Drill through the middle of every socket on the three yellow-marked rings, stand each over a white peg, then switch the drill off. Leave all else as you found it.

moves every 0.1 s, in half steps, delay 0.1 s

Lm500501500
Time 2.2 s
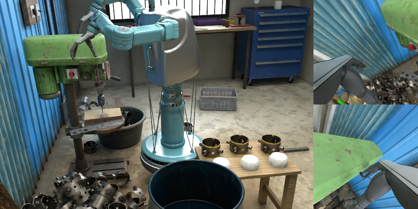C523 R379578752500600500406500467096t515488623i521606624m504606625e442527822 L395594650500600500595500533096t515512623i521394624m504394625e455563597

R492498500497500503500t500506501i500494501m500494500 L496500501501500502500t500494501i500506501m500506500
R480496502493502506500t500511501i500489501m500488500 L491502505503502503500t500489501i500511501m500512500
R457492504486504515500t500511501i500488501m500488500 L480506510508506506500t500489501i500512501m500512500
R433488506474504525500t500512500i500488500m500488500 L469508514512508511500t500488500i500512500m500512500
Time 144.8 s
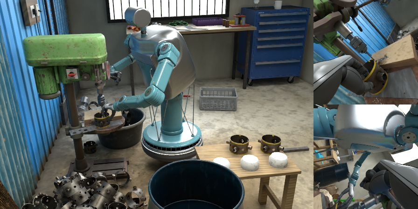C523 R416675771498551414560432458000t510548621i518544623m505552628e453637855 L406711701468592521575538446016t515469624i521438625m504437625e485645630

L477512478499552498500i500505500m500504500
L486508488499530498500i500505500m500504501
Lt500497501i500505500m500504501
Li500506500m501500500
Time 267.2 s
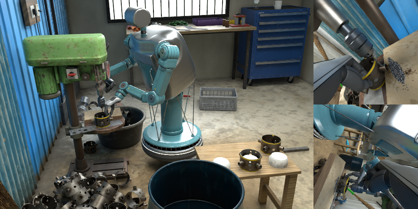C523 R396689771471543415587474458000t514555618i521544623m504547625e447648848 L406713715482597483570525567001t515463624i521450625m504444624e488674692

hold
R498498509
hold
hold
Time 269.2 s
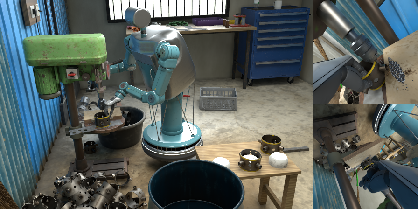C523 R360686771448508415577548457000t514555618i521544623m504547625e434657839 L406713715482597483570525567001t515463624i521450626m504444624e488674692

hold
hold
R488490508
hold
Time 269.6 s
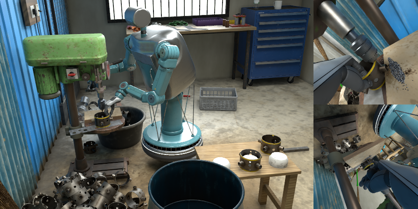C523 R360686771448507415576549457000t514555618i521544623m504547625e434657839 L406713715482597482570525567001t515463624i521450626m504444624e488674692

R488490508503496503500
hold
R488490508
R486490508
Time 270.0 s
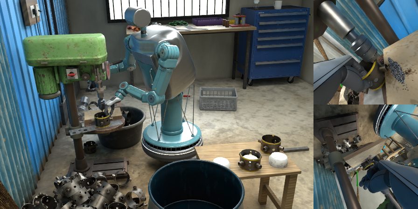C523 R360686771448507415576549457000t514555618i521544623m504547625e434657839 L406713715482597482570525567001t515463624i521450626m504444624e488674692

hold
R488490508503498503500
R488490508
R488490508
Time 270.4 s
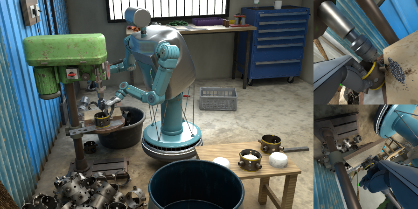C523 R359686771448507415576550457000t514555618i521544623m504547625e434657839 L406713715482597482570525567001t515463624i521450626m504444624e488674692

R488490508 Li499504498m501504498
R488490508
R488490508503496503500
R488490508
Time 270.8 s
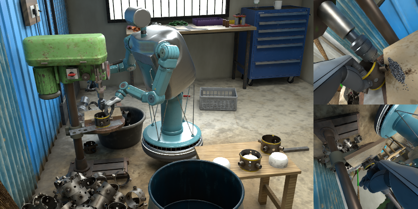C523 R359685771447506415575550457000t514555618i521543623m504547625e434657839 L406713715482597482570525567001t515463624i521450626m504445624e488674692

R488490508
R488490508
R488490508
R488488508501496504500
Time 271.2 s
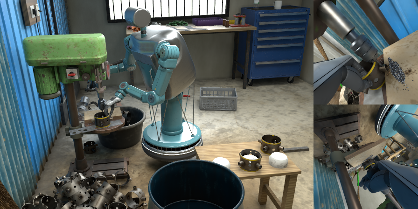C523 R359685772447506415574551457000t514555618i521543623m504547625e434657839 L406713715482597483570525567001t515463624i521450625m505445624e488674692

hold
R486490508
hold
hold
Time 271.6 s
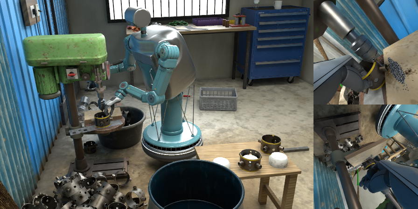C523 R358685772447505415574552457000t514555618i521543623m504547625e434657839 L406713715482597483570525567001t515463624i521450625m505445624e488674692

R488488508
R488488508503496503500
hold
R486488508
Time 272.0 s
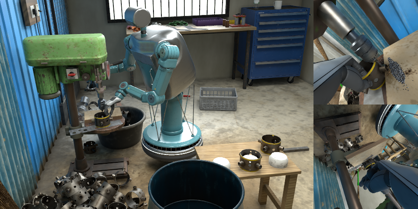C523 R358685772447505415574552457000t514555618i521543623m504547625e434657839 L406713715482597483570525567001t515463624i521450625m505445624e488674692

hold
R486488508503496503500
hold
hold
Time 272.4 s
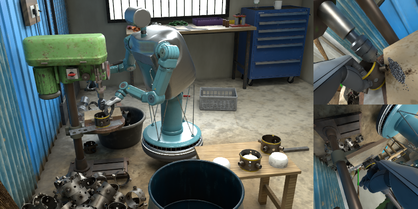C523 R358685772447504415573553457000t514555618i521543623m504547625e434657839 L406713715482597483570525567001t515463624i521450625m505445624e488674692

hold
R486488508
R496494507504494501500 Li500503498m500502499
hold
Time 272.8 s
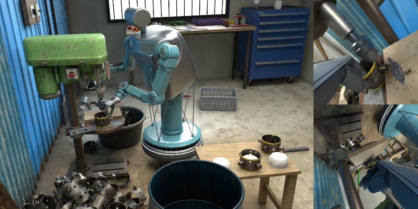C523 R356684772447503415572554457000t514555618i521543623m504547625e432657839 L406713715482597483570525567001t515463624i521450625m505445624e488674692

R500496508
L500500500
R500494508502498499500
hold
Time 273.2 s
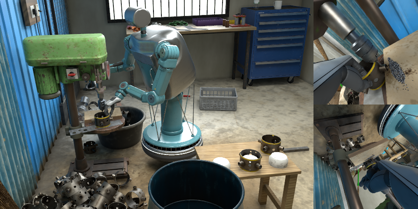C523 R356684772448504415572555458000t514555618i521543623m504547625e432657839 L406713715482597483570525567001t515463624i521450625m505445624e488674692

R500496508
hold
hold
hold
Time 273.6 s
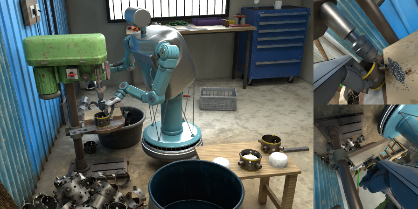C523 R356683772448503415572555458000t514555618i521543623m504547625e432657839 L406713715482597483570525567001t515463624i521450625m505445624e488674692

hold
hold
R523508508501498483500t506520487i496480488m502488492 Lt505483494i500504498m500503499
R552520507501498462500t505516491i497483491m502490494 Lt505478491i499508496m500505498
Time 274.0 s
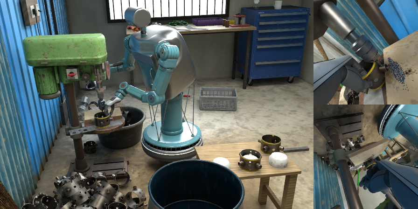C523 R356684772448503415572555458000t514555618i521543623m504547625e432657839 L406713715482597483570525567001t515463624i521450625m505445624e488674692

R588526507500498439500t505513494i497486493m501491495 Li499508496
R615524507502498422500t505510495i497486493m502493496 Lt505477491i499508496
R634506508500496410500t504509496i497485492 L500500500498500501500t505478491
R640488508500496404500t502508496i496485493
